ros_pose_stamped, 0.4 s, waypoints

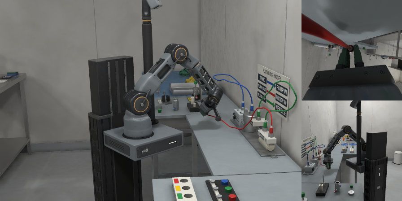R 21 496 68, -70 23 -68, -5 -96 -27, 14. Base. Camera 1571 -1023 665, -78 58 -23, 60 80 -4
pose: {position: {x: 0.0205, y: 0.4962, z: 0.0676}, orientation: {x: -0.916, y: -0.030, z: 0.375, w: 0.137}}
gripper: {position: 0.0143}
base: {forward: 0.0000, left: 0.0000, turn_left: 0.000}

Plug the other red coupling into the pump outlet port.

pose: {position: {x: 0.0545, y: 0.5086, z: 0.1132}, orientation: {x: -0.930, y: -0.146, z: 0.221, w: 0.256}}
gripper: {position: 0.0000}
